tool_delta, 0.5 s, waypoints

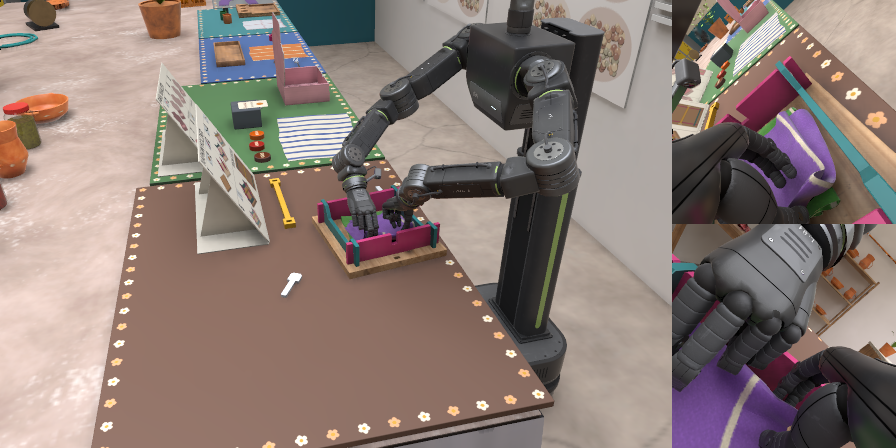R 67 794 1249, 6 97 -22, 26 -22 -94, 25, tips 13 21 104, 20 58 105, 5 58 105, -9 33 55, -19 34 49. L 152 793 1277, 0 100 0, 43 0 -90, 24, tips 13 -21 104, 20 -58 105, 5 -58 105, -8 -33 55, -18 -33 50. Base. Camera 851, -1 52 85, 100 2 0

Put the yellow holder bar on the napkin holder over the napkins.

R502508416500500500513t500491500i500508500m500509500r500500500l501499502 L499499426501500500499t500500500i500500500m500499500r500500500l501500499 B500500500
